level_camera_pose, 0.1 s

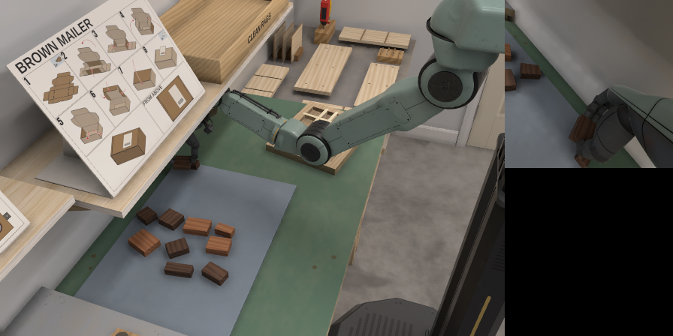R -256 977 1242, -1 100 1, -100 -1 7, 46, tips 19 24 149, 30 89 150, 8 89 150, -14 51 68. Base. Camera 1050, -2 64 77, 100 3 0
R436744561499600501400499507046t500500500i500500500m500500500r500500500 B500500500

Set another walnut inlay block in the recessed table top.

R444744566500600500402500522032t502529493i499485497m499486496
